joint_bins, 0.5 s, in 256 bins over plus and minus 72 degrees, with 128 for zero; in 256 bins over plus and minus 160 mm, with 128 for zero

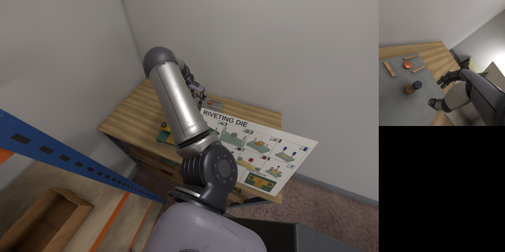R joints 123 33 -52 73 -6 -66 117, 246 -597 140, -1 0 -100, -99 -14 1, 34, tips 13 16 105, 20 63 105, 5 63 105, -9 34 56. Torso joints 837. Base. Head -67 55. Camera 78 -69 649, 22 -52 -82, -92 -39 0

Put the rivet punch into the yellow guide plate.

117 137 134 115 129 128 127 109 128 128 128 128 128 128 128 128 128 128 128 128 128 128 128 128 128 128
